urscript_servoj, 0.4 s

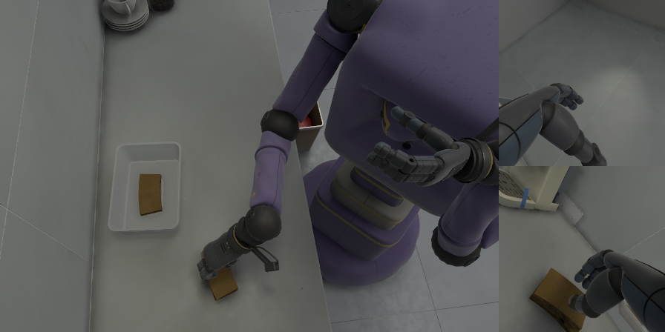R joints 48 6 -31 78 -9 -91 55, 631 -182 93, 4 -4 -100, 86 -51 5, 21, tips 17 22 106, 26 59 106, 7 59 106. L joints 54 -9 -25 135 18 -73 92, 405 -31 558, 13 -99 10, -94 -15 -31, 83, tips 17 11 104, 26 -92 107, 7 -92 107. Torso joints 347. Camera 746 -11 1033, -34 -27 -90, -62 79 0
servoj([0.8297, 0.1000, -0.5388, 1.3624, -0.1585, -1.5806, 0.9536]) # right
rq_move(189) # right
set_thumb([0.017, 0.022, 0.106]) # right
set_index([0.026, 0.059, 0.106]) # right
set_middle([0.007, 0.059, 0.106]) # right
servoj([0.9403, -0.1636, -0.4398, 2.3576, 0.3217, -1.2711, 1.6062]) # left
rq_move(0) # left
set_thumb([0.017, 0.011, 0.104]) # left
set_index([0.026, -0.092, 0.107]) # left
set_middle([0.007, -0.092, 0.107]) # left
set_torso([0.347])

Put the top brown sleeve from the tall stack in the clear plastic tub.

servoj([0.8248, 0.0859, -0.5199, 1.2644, -0.1304, -1.5153, 0.9528]) # right
set_index([0.026, 0.059, 0.107]) # right
set_middle([0.007, 0.059, 0.107]) # right
